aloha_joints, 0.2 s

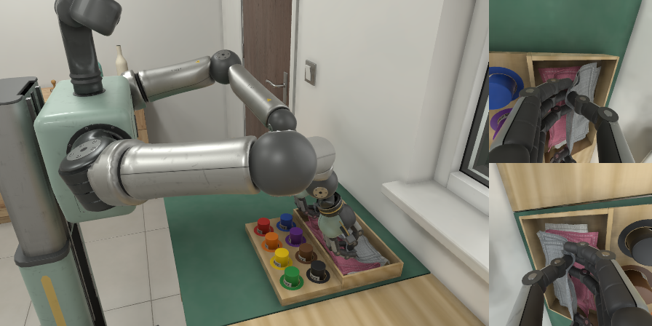R joints 109 39 -123 104 -55 -12 -27, 625 -221 71, 40 0 -91, -91 0 -40, 0, tips 0 -5 143, 23 0 143, 0 12 148, -23 2 144. L joints 103 1 -115 85 -64 -9 -7, 623 -39 72, 41 -1 -91, 91 0 41, 0, tips 0 4 142, 23 -7 144, 0 -13 147, -23 -3 144. Torso joints 677. Base. Camera 175 -890 721, 23 86 -46, 96 -27 -2
[1.803, 0.024, -2.002, 1.475, -1.112, -0.156, -0.117, 0.00, 0.000, 0.004, 0.142, 0.023, -0.007, 0.144, 0.000, -0.013, 0.147, -0.023, -0.003, 0.144, 1.898, 0.677, -2.147, 1.814, -0.967, -0.215, -0.475, 0.00, 0.000, -0.005, 0.143, 0.023, 0.000, 0.143, 0.000, 0.012, 0.148, -0.023, 0.002, 0.144, 0.677, 0.000, 0.000, 0.000]

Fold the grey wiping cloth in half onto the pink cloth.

[1.795, 0.024, -2.002, 1.469, -1.113, -0.145, -0.122, 0.00, 0.000, -0.006, 0.137, 0.023, -0.006, 0.144, 0.000, -0.002, 0.144, -0.023, -0.001, 0.143, 1.894, 0.678, -2.148, 1.812, -0.966, -0.210, -0.479, 0.00, 0.000, 0.006, 0.137, 0.023, 0.000, 0.143, 0.000, -0.001, 0.143, -0.023, 0.001, 0.143, 0.677, 0.000, 0.000, 0.000]
